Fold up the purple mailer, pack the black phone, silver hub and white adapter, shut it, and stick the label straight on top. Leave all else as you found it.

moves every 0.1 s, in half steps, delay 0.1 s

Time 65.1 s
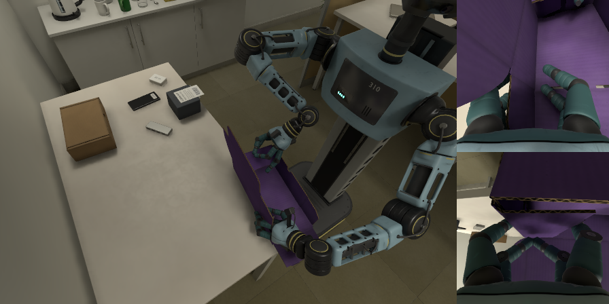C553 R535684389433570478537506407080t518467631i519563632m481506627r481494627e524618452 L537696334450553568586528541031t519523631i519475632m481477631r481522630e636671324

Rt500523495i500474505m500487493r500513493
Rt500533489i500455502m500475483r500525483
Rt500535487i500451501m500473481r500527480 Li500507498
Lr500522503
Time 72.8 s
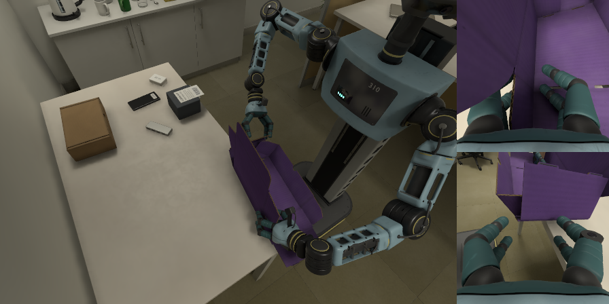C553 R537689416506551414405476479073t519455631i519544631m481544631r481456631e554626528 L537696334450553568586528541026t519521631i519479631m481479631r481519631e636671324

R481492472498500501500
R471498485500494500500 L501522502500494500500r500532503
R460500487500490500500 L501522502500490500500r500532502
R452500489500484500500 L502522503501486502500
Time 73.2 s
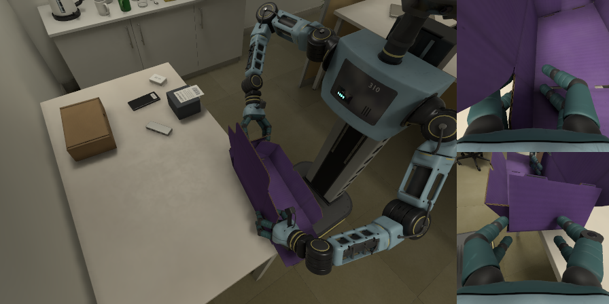C553 R534688411507550414406476478073t519455631i519544631m481545631r481456631e549627524 L537696334449553567586529543025t519521631i519479631m481479631r481520631e636671324

R448500487500482500500 L502522503501484502500r500532502
R445500487500480500500 L502522503501482502500
R448500487500482500500e465504467 L503522500502484499500r500532502
R453500488500484500500t500502500e467498470 L503522500502486499500
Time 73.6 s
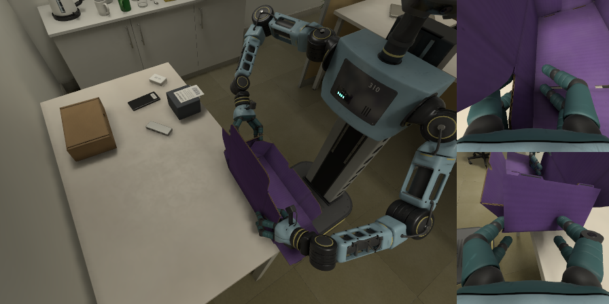C553 R525688409518550415409476467075t519454631i519544631m481545631r481456631e543628519 L537696334442553562581529551026t519521631i519479631m481479631r481520631e641673324

R464500489500488500500 L503522500502488499500i500504499r500533502
hold
R492502499t500501500i500502500m500502500r500498500
R508510514500504500500
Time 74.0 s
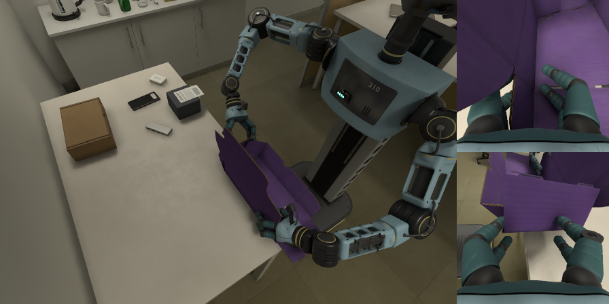C553 R521688409522550416411476462075t519454631i519545631m481545631r481455631e540628516 L537696334439553559579528555026t519521631i519479631m481479631r481521631e643674325

R520522530501508502500
R529530541500512500500
R529532545500512500500t500499500
R521522532500508500500
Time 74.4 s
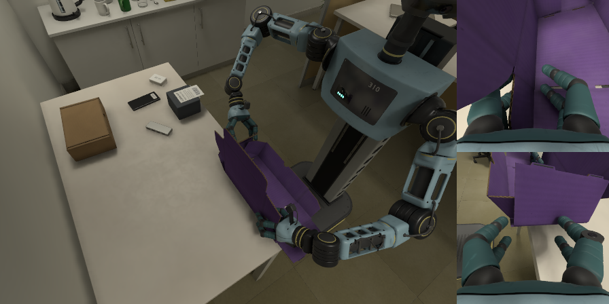C553 R524692414517550415409476467076t519455631i519546631m481546631r481454631e544628520 L537696334439553559578528555026t519521631i519479631m481479631r481521631e643674325

hold
R505504504
hold
hold
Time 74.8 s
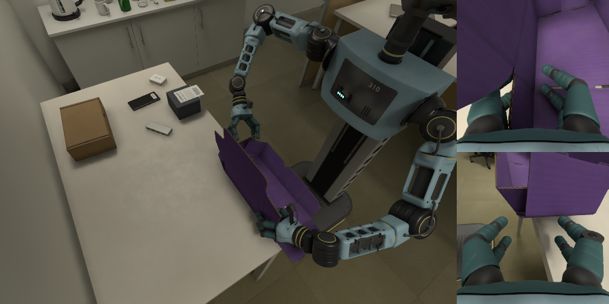C553 R525694417516550415408476468076t519454631i519546631m481546631r481454631e546628522 L537696334439553559578528555026t519521631i519479631m481479631r481521631e643674325

R522504483499502506500t500498500i500502500m500502500r500498500 L503522500498500501500i500504498
R541504469499506508500t500496500i500504500m500504500r500496500 L503522500498500504500
R545504461498506514500
R538496461497504520500t500495500i500506500m500505500r500494500 L504522502498500504500
R531488459498502527500m500504500r500496500 L504522502498500504500
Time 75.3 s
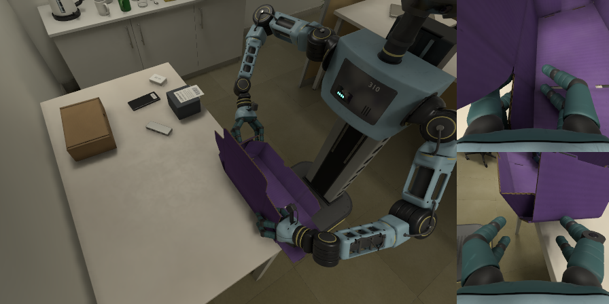C553 R530694413512550414409472471085t519451631i519551631m481549631r481451631e546628522 L537696334439552559578530555027t519521631i519478631m481479631r481521631e643674325

R529476455497502530500i500502500
R521474462495502524500 L504522502497500502500i500506499
R513480475i500499500
hold
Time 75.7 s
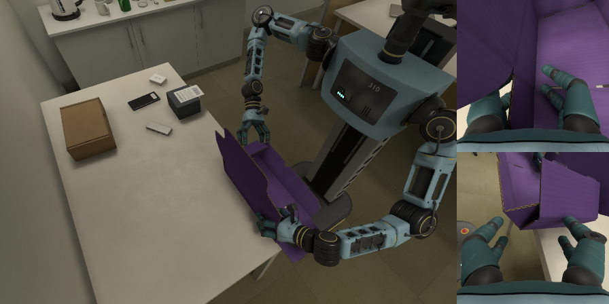C553 R534692407503550413413458473091t519447631i519555631m481552631r481448631e545628521 L537696334438552558578531555027t519521631i519478631m481479631r481521631e644674325

L503524500
hold
Ri500498501 Li500506498r500532501
hold
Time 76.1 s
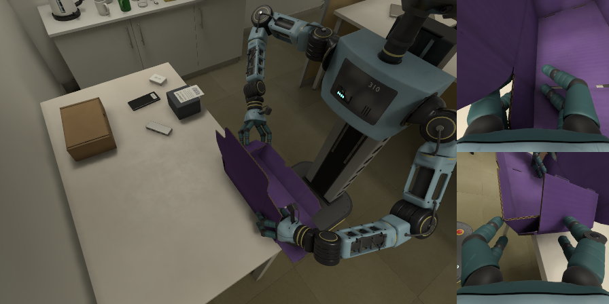C553 R535690406502549413414456473091t519447631i519554631m481552631r481448631e544628520 L537696334437552558577532555027t519521631i519478631m481479631r481521631e644674325

hold
Ri500497500 Li500506498
R502502496
hold
hold
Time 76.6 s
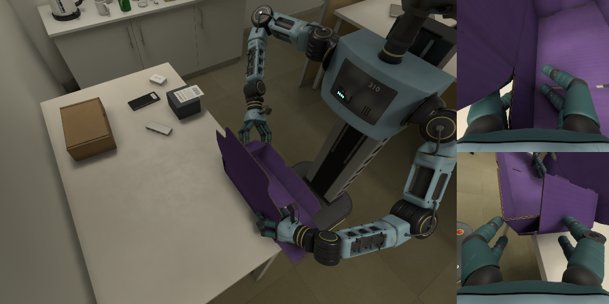C553 R535690406502549413414456473091t519447631i519554631m481552631r481448631e544628520 L537696334437552558577532555026t519521631i519479631m481479631r481521631e644674325

hold
Ri500496501 Li500506499
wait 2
R499496496501498502500t500502500i500495501m500497500r500502500
R498492494502498503500t500506501i500489502m500491501r500508501
R497490492t500511501i500483501m500485501r500515501
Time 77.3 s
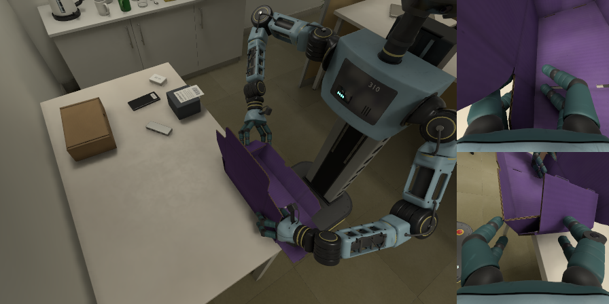C553 R535690406502549413414456473090t519448631i519554631m481552631r481448631e544628520 L537696334437552558577532555026t519521631i519479631m481479631r481521631e644674325

R497490492501498504500i500484500m500486500r500514500
R496490491501498504500t500511500i500482500m500485500r500516500 Li500506498
R496488491501496504500r500511499 Lr500531501
R497488490501496504500t500514498i500485497m500486497r500514497
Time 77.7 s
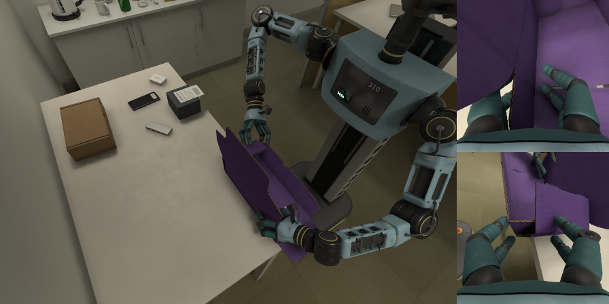C553 R534688405502549413416454472062t519459632i519536632m481536632r481465632e544628520 L537696334437552558577532555026t519521631i519479631m481479631r481521631e644674325

R497490490501496504500t500509499i500492498m500492498r500507498
R496490488501498504500t500499500i500502500m500501500r500498500
R496492488504498505500t500499501i500502502m500502502r500499502
R495492486504494505500t500497501i500504502m500504502r500497502
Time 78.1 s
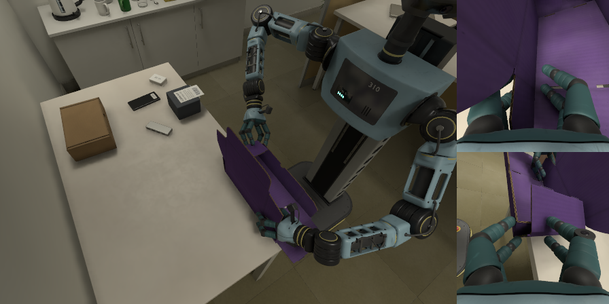C553 R534687404502550413418452470050t519464631i519530631m481529631r481471631e543627519 L537696334437552558577532555026t519521631i519479631m481479631r481521631e644674325

R496494485505490506500t500501500i500501501m500501501r500500501
R497494482505488506500t500501500
R496494481505488506500r500502500
Rr500503500 Li500505499
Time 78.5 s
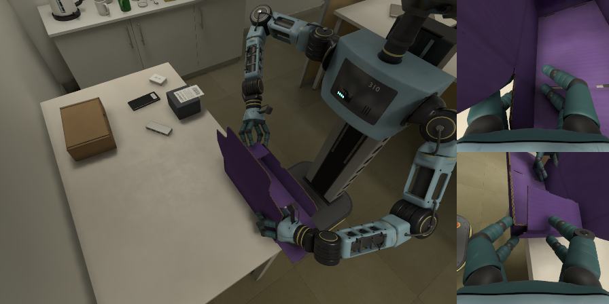C553 R533686403505552415420450465054t519462632i519532632m481531632r481467632e542627518 L537696334437552558577532555026t519521631i519479631m481479631r481521631e644674325

Rt500502500r500504500
Rr500505500
R498500494500500500500r500506500
Rt500503500r500507500
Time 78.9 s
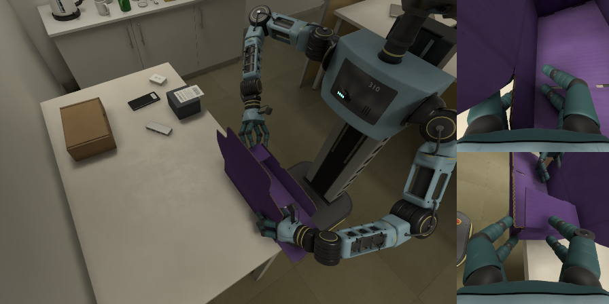C553 R533685401507553416423450462053t519462632i519532632m481531632r481466632e541627517 L537696334437552558577532555026t519521631i519479631m481479631r481521631e644674325

hold
Rr500508499 Lr500530501
hold
R498500491504500502500t500504500i500499500m500499500r500509499
R496506481520496507500r500510499e470484467 Li500505498
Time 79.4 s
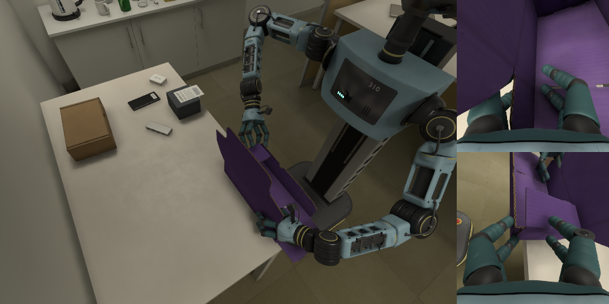C553 R533685401507554416423450461052t519464632i519532632m481531632r481468632e541627517 L537696334437552558577532555026t519521631i519479631m481479631r481521631e644674325

R493510470540494510500t500502499i500495498m500494498r500508498e451472442
R494510469557502509500t500504499i500490497m500489497r500511497e440462425
R498506474566514508500t500504499i500489497m500489497e440458410 Li500505499
R505504476571520504500
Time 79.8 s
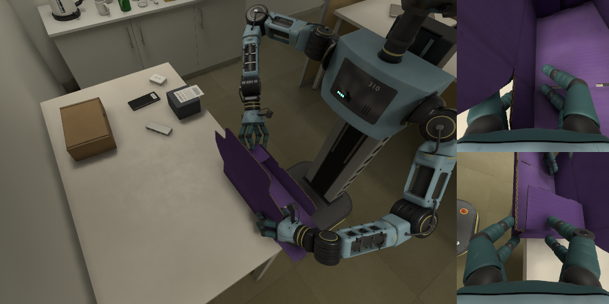C553 R532686400507567427425455451046t519465631i519527631m481528631r481470632e536624511 L538696334437552558577532555026t519521631i519479631m481479631r481521631e644674325

R506502478574520502500t500504499 Lr500531502
R504500479576516498500t500507499i500493499m500492499r500511498
R504502482578514496500t500508499m500493499r500507498
R505502484578510496500t500506500i500499501m500499501r500502500
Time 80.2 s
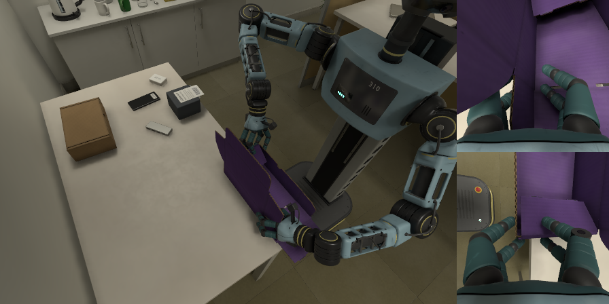C553 R533687398500591458420475445037t519467631i519520629m481520629r481480630e526616493 L538696334437552558577532555026t519521631i519479631m481479631r481521631e644674325

R505502486573508497500t500502501i500507502m500507502r500493502e487462350
R504500489553504497500t500501501i500511502m500512502r500488502
Ri500512502m500513502r500488502
Ri500511501m500513502r500490501 Li500506499
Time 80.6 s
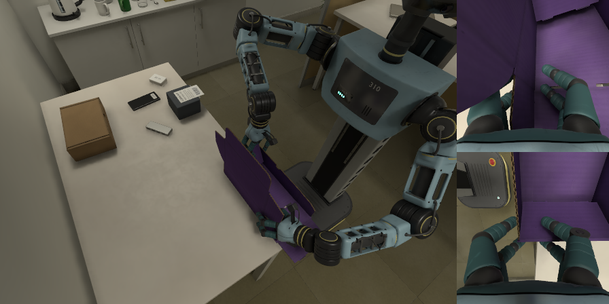C553 R533688397501600496417498444035t519470631i519521630m481520630r481478630e523610471 L538696334437552558577532555026t519521631i519479631m481479631r481521631e644674325

Ri500509501m500513502r500493501
Ri500507501m500513502r500498500
Rt500499500i500506501m500513501r500501500
R496502498500484500500t500498499i500507500m500514500r500500499
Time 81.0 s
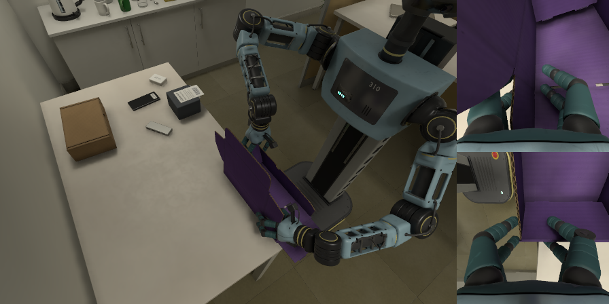C553 R534687397501600501417502445043t519471631i519530631m481526631r481468632e523609468 L538696334437552558577532555026t519521631i519479631m481479631r481521631e644674325

R489502506498460501500t500499500i500505500r500501500
R483502510498438501500t500497500i500507500m500515500r500498500
R480502513498426501500i500504500m500512500
R477502510501424504500 L501524502500502500500
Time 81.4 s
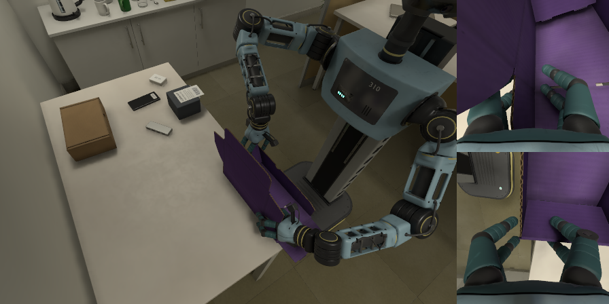C553 R532687398500600500426501432049t519469631i519535631m481534631r481469631e523610470 L538696334437552558577532555026t519521631i519479631m481479631r481521631e644674325

R476500505503426508500t500501500i500503500m500508500r500501500e501498502 Li500506498r500530502
R479500498506438511500t500502500i500496500m500499500r500502500e502488493
R484498492507454512500t500503500i500494500m500497500r500503500e502488483 Lr500530503
R489498488507468512500t500504500i500488500m500497501r500504500
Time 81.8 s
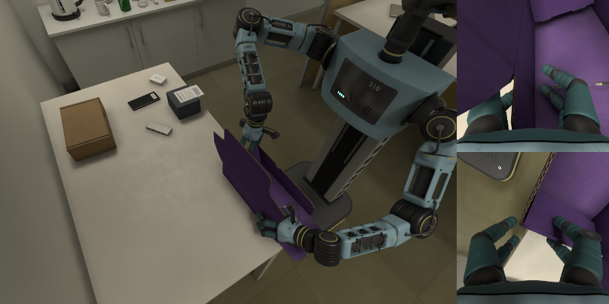C553 R528687401497600501458499409055t519469631i519539631m481530631r481468631e523610472 L538696334438552558577532555026t519521631i519479631m481479631r481521631e644674325

R493498488507476512500i500497499m500499500r500504499
R494498489506480515500t500506499i500492499m500495499r500510498 Lr500529502
R496498488505482516500 Lr500529502
R496498488504484519500t500506499i500491499m500497500r500509499
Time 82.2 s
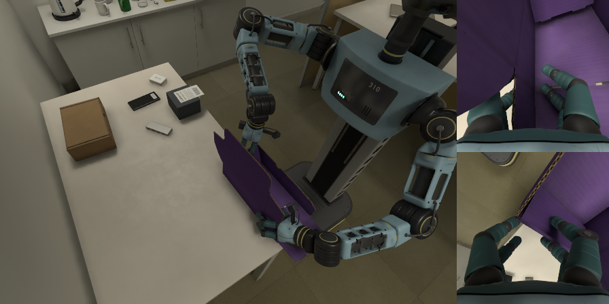C553 R527687399489599503472500404045t519473631i519534631m481520629r481474631e523608469 L538696334438552558578532555026t519521631i519479631m481479631r481521631e644674325

R497496490504484519500t500506499i500491499m500498500r500507499
R500496490505482526500t500505499i500492499m500499500
R504496492506480538500t500505500i500492499m500499501r500505500
R508496491507478552500r500504500
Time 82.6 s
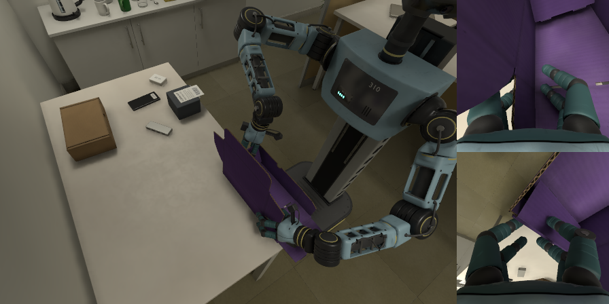C553 R526686398476597504482499402032t519480630i519528630m481513628r481483629e524606464 L538696334438552559578532554026t519521631i519479631m481479631r481521631e644674325

R513494490508476564500t500505499i500492499m500498500r500504499
R514494489505466564500t500506498i500490498m500496499r500506498e521470429
R516496491501454557500t500507498m500495499r500506498e521472444
R512498493495444546500t500503500i500497500m500498500r500501500e515474474
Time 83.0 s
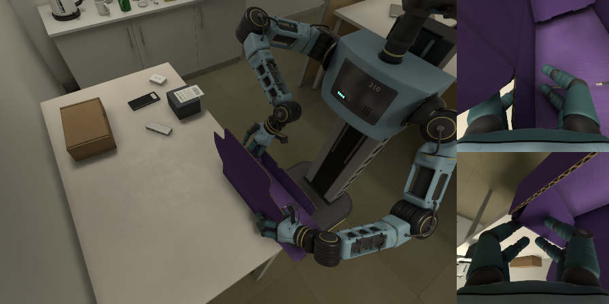C553 R527685397445584501497500400025t518482630i519523630m481510628r481489628e527601454 L538696334438552559578532554026t519521631i519479631m481479631r481521631e644674325

R510500493494436535500t500501500i500503500m500502500r500497501
R508500494494432519500t500498500i500506501m500505501r500494502
R504502495496428501500t500496500i500508501m500507501r500493501e483506590 Lr500528502
R500502497497440492500e480520603
